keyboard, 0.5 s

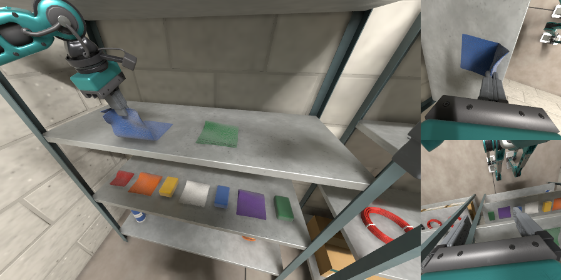R 242 88 85, 0 100 0, -98 0 21, 94. L -256 161 388, 5 96 29, -18 29 -94, 3. Camera 1233, 0 57 82, 100 0 0

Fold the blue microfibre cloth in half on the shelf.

L> d14 f7 w58 k4 e2 j1 x3
